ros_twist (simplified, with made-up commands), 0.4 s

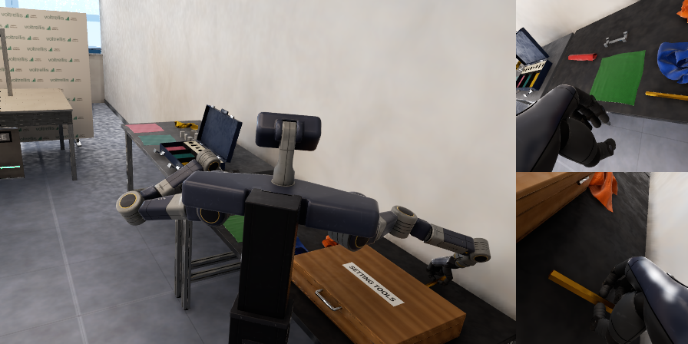R 430 -596 883, 0 -1 -100, 75 66 0, 2, tips 18 34 107, 20 57 108, 6 45 63, -10 43 56, -22 41 51. L 367 270 1098, 0 0 -100, -99 13 0, 25, tips 15 -27 124, 21 -66 125, 4 -67 125, -13 -67 121, -28 -69 109. Base. Camera -1069 -135 1799, 92 18 -35, 22 -97 8

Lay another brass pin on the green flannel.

right_twist: {linear: {x: 0.046, y: 0.055, z: 0.003}, angular: {x: 0.00, y: 0.00, z: -0.08}}
right_gripper: {position: 0.000}
right_thumb: {thumb_x: 0.000, thumb_y: 0.000, thumb_z: 0.000}
right_index: {index_x: 0.000, index_y: 0.000, index_z: 0.000}
right_middle: {middle_x: 0.000, middle_y: 0.000, middle_z: 0.000}
right_ring: {ring_x: 0.000, ring_y: 0.000, ring_z: 0.000}
right_little: {little_x: 0.000, little_y: 0.000, little_z: 0.000}
left_twist: {linear: {x: 0.000, y: 0.000, z: 0.000}, angular: {x: 0.00, y: 0.00, z: 0.00}}
left_gripper: {position: 0.025}
left_thumb: {thumb_x: 0.000, thumb_y: 0.000, thumb_z: 0.000}
left_index: {index_x: 0.000, index_y: 0.000, index_z: 0.000}
left_middle: {middle_x: 0.000, middle_y: 0.000, middle_z: 0.000}
left_ring: {ring_x: 0.000, ring_y: 0.000, ring_z: 0.000}
left_little: {little_x: 0.000, little_y: 0.000, little_z: 0.000}
cmd_vel: {linear: {x: 0.000, y: 0.000}, angular: {z: 0.000}}
